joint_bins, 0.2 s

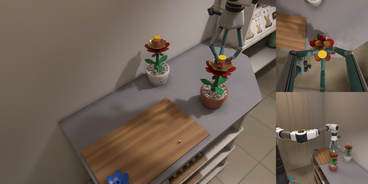R joints 89 56 -83 74 87 -95 137, 635 -495 1049, 0 0 -100, -48 -88 0, 24, tips 0 -17 199, 18 7 199, -14 12 198. Torso joints 426. Base. Camera 324 190 1593, 55 -43 -71, -68 -73 -8

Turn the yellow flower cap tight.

129 128 128 129 128 127 129 15 128 115 132 150 129 135 118 147 134 128 128 128 128
